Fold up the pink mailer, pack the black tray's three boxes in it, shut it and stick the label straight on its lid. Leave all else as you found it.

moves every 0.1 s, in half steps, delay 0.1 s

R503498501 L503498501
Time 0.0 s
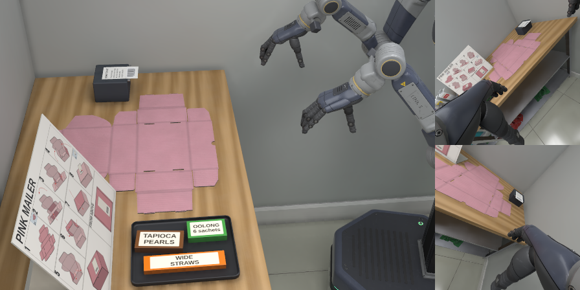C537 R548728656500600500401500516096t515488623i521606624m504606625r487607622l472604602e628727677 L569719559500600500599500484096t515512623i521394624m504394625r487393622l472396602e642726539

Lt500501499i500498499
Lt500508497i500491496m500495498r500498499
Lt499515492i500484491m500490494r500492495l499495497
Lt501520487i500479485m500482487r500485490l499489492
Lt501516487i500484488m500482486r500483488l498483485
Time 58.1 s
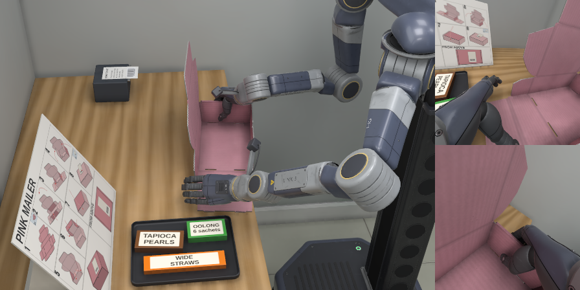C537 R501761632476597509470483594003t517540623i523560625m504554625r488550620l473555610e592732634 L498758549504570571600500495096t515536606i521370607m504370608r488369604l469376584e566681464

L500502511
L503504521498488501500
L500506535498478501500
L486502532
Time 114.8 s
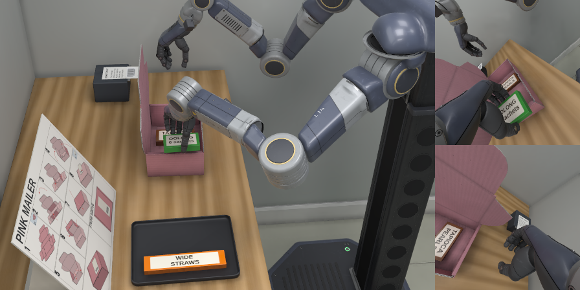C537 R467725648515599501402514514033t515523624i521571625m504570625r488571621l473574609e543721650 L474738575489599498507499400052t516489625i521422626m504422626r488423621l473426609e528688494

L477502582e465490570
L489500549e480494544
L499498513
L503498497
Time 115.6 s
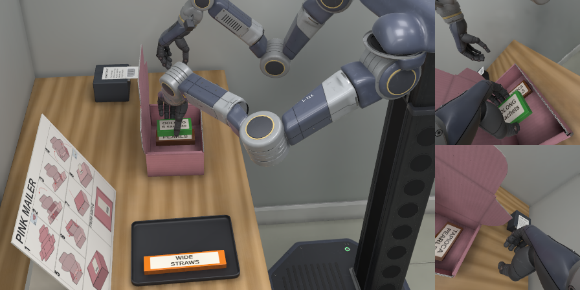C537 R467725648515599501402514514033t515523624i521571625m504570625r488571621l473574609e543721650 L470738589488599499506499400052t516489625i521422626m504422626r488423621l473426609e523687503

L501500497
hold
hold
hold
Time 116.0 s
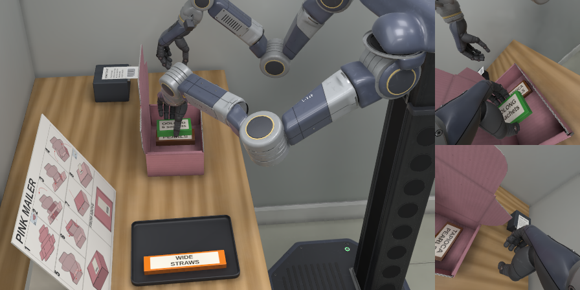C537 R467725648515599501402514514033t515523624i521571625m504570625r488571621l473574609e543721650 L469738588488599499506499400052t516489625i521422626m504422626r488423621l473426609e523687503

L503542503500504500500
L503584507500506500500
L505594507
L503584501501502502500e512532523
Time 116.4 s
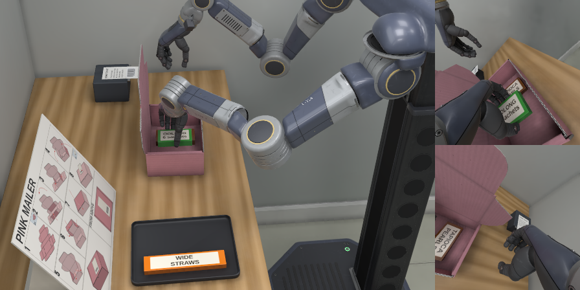C537 R467725648515599501402514514033t515523624i521571625m504570625r488571621l473574609e543721650 L470753590489599499503499400052t516489625i521422626m504422626r488423621l473426609e525694508

L504562498e507520516
L504538498t499484498i499509499m500505499r500502500
L503518497t500494500i500503500m500502500r500501500
Lt500501500i500499500m500499500r500499500l500499500
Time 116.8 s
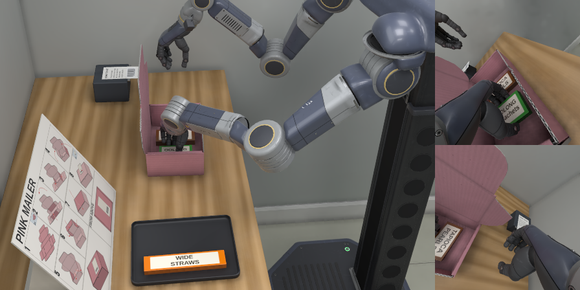C537 R467725648515599501402514514033t515523624i521571625m504570625r488571621l473574609e543721650 L470763590488599499502500400053t516490625i521422626m504422626r488422621l473426609e527697510

Lt500502500i500498500m500498500r500498500l500497500
L502500499t500503500i500497500m500497500r500496500l500496500
Lt500503500i500496500m500496500r500496500l500495500
Lt500506500i500491500m500489500r500491500l500488500
Lt500503500i500493500m500488500r500492500
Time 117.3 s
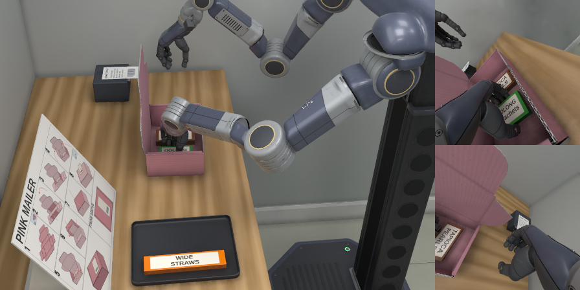C537 R467725648515599501402514514033t515523624i521571625m504570625r488571621l473574609e543721650 L470763589488599499502500400064t516495625i521415626m504416626r487416621l472418610e527697510

Lt499501500m500490499
Lm500494499
L502490499m500497499l500499500
L502452499
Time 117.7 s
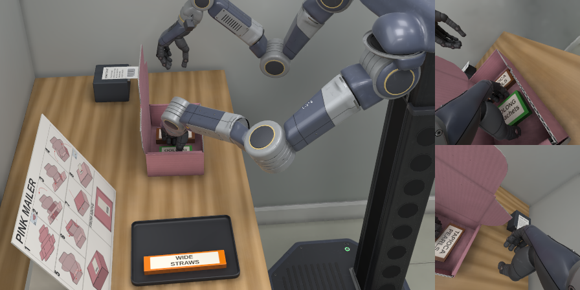C537 R467725648515599501402514514033t515523624i521571625m504570625r488571621l473574609e543721650 L470763590488599499502500400072t515496625i521411626m504406625r487411621l472411609e527697510

L502412499m500503500l500498499
L503398497m500504501e481456478
L505402491t500497500i500502500m500504501r500505500l500503500e483454477
L507436456t500496500i500503500m500505501e503476457
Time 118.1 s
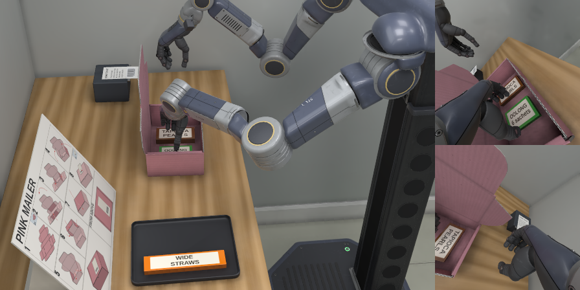C537 R467725648515599501402514514033t515523624i521571625m504570625r488571621l473574609e543721650 L470742589487599499502500400070t515495625i521411626m504410625r487412621l473413610e524689504

L510474415499498498500t500496500i500503500m500505500e525500437
L513492396499496498500t500497500i500503500m500505500l499498499e538508428
L512496394t500496500m500501500e543508433
L513496396500498500500t500499500m500501500l499496498e545508439
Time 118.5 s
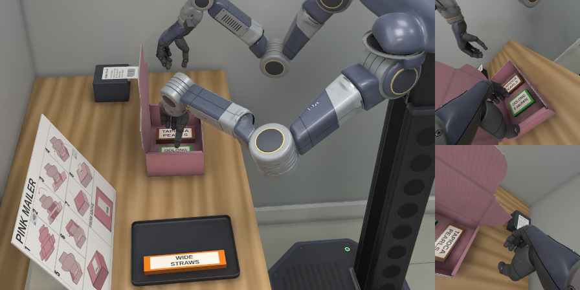C537 R467725648515599501402514514033t515523624i521571625m504570625r488571621l473574609e543721650 L472738568488599499504499400061t515491625i521415626m504415626r487416621l474417611e531689489

L513496400t500495500i500502500m500503500l499496498e546508445
L513498400500498500500t500501500i500501500m500501500l499496498e546508451
L512500398499496498500t500501500l499497499e546504456
L512500398e543500459
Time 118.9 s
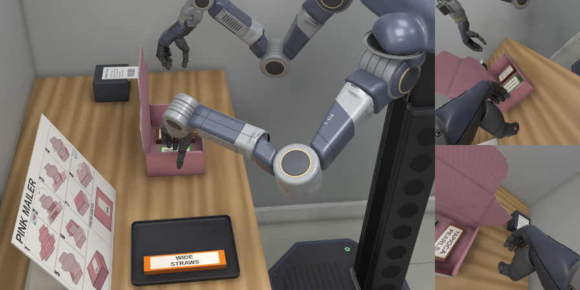C537 R467725648515599501402515514033t515523624i521571625m504570625r488571621l473574609e543721650 L474738548487599499506500400057t515489625i521417626m504417626r487416621l474417611e543691477

L512500398500498500500e543500464
L512504398500498500500e541502469
L510508399e537502475
L511512401499498498500e535502480
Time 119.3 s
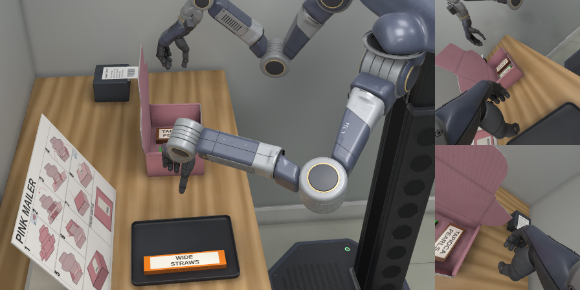C537 R467725648515599501402514514033t515523624i521571625m504570625r488571621l473574609e543721650 L477739523487599499508500400059t515490625i521417626m504416626r487416621l474417611e553692469

L511516401e529498483
L513520400500498500500e526498484
L513520400
L512522403498498501500
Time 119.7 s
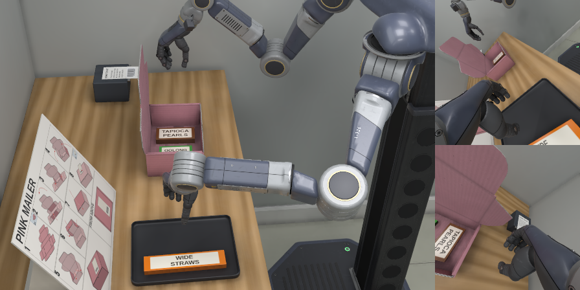C537 R467725648515599501402514514033t515523624i521571625m504570625r488571621l473574609e543721650 L479743503488599499509500400059t515490625i521417626m504416626r487416621l474417611e560692466

L511522410497498499500
L508514444499498498500
hold
hold
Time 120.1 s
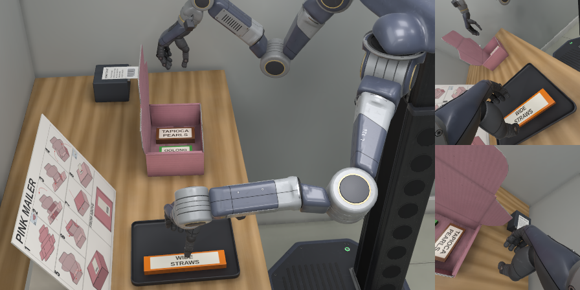C537 R467725648515599501402514514033t515523624i521571625m504570625r488571621l473574609e543721650 L481747487488599499510500401059t515490625i521417626m504416626r487416621l474417611e561692465

L502498504
hold
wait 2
L502498504
hold
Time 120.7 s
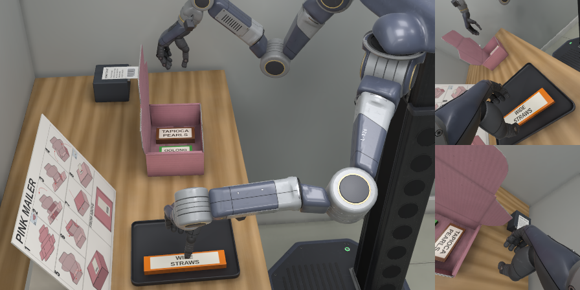C537 R467725648515599501402514514033t515523624i521571625m504570625r488571621l473574609e543721650 L480747487488599499510500401059t515490625i521417626m504416626r487416621l474417611e561692465

hold
hold
L503530501500498500500e498506505
L501560502e498518514
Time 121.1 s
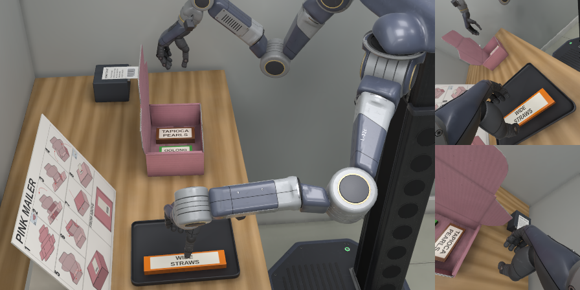C537 R467725648515599501402514514033t515523624i521571625m504570625r488571621l473574609e543721650 L481749488488599498511500401059t515490625i521417626m504416626r487416621l474417611e561693465

L501562502e495522518
L502550499498498501500e495516513
L503540501
L503530501
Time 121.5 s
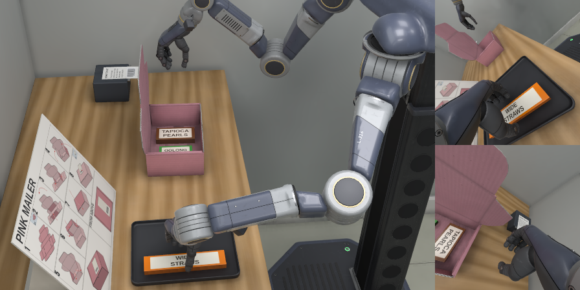C537 R467725648515599501402514514033t515523624i521571625m504570625r488571621l473574609e543721650 L480762488488599498512499401059t515490625i521417626m504416626r487416621l474417611e561697468

L503516501
hold
L502504499500500500500i500499500
Lt500496500i500504500m500505500r500504500l499496498
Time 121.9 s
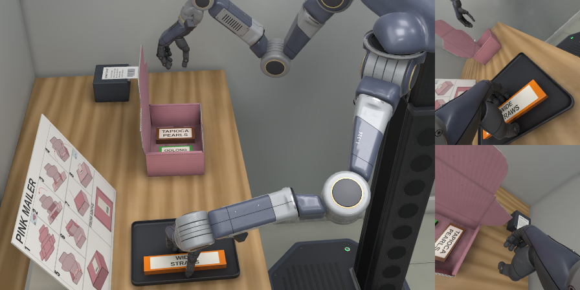C537 R467725648515599501402514514033t515523624i521571625m504570625r488571621l473574609e543721650 L480763488488599499512500401059t515490625i521417626m504416626r487416621l474417611e560698469

Lt500495500i500505500r500505500l499497498
Lm500506500r500505500l499497498
Lt500496500i500505500m500506500r500505500l499497498
Lt500496500m500506500r500505500l499497498
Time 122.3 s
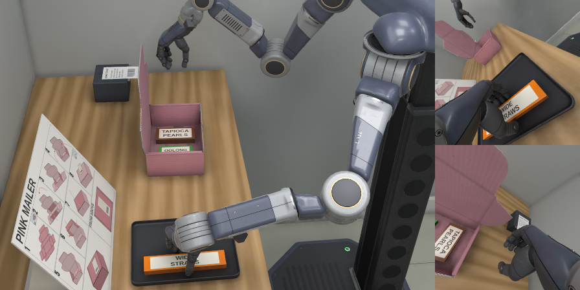C537 R467725648515599501402514514033t515523624i521571625m504570625r488571621l473574609e543721650 L480763488488599499512501401050t515485625i521418626m504423626r488422621l474418611e560698469

Lt500496500i500505500m500506500r500505500l499496498
Lt500501500m500501500r500505500l499492498
Lt500501500i500505500r500505500
Li500505500m500500499r500505500
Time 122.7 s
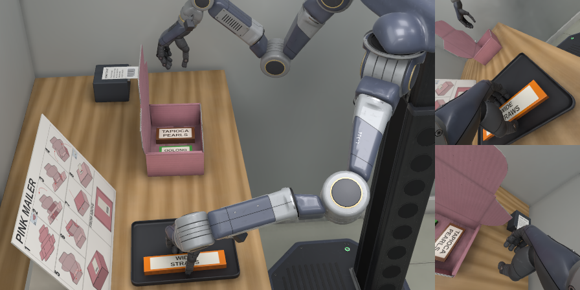C537 R467725648515599501402514514033t515523624i521571625m504570625r488571621l473574609e543721650 L480763488488599499512501401047t515485625i521419626m504426626r488427622l473414610e560698469

Lr500499500
Li500500499m500501500r500501500
Lt500491499i500504500m500503500
Lt501484497i500508499m500505499
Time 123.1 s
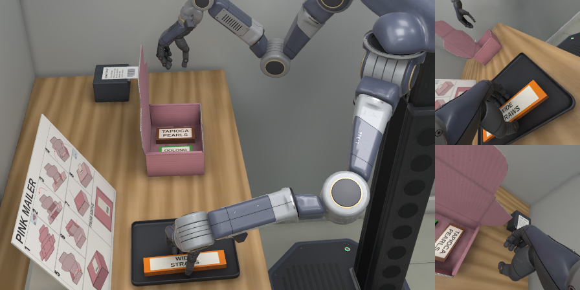C537 R467725648515599501402514514033t515523624i521571625m504570625r488571621l473574609e543721650 L480763488488599499512500401045t515483625i521420625m504427626r487428622l473410609e560698469

Lt501479496i500511499m500506498r500503499
L502498499m500507498r500505499
L502468499498496501500t500482496i500507499m500511497
L502434499498490501500t499482496
